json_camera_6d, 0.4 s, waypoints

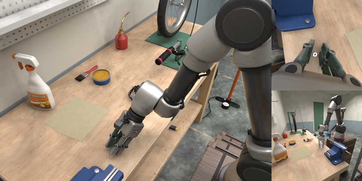R -78 210 852, -50 79 35, -46 -58 67, 25. Camera 755, 0 -75 -67
{"arm": {"position": [-0.078, 0.210, 0.852], "rotation": [-0.739, -0.170, -0.652, -0.457, -0.584, 0.670], "gripper": 0.025}}

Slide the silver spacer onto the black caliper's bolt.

{"arm": {"position": [-0.078, 0.207, 0.851], "rotation": [-0.739, -0.170, -0.652, -0.457, -0.585, 0.670], "gripper": 0.000}}
